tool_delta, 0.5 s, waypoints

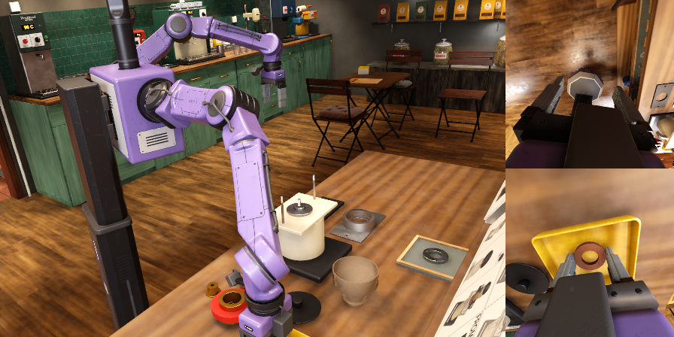R -19 615 582, 0 100 0, -62 0 -78, 57. L 53 379 1591, 0 100 0, 52 0 -85, 94. Base. Camera 633, -3 38 93, 100 8 0

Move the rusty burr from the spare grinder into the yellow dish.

R499500501500501500511 L500500500 B500500500
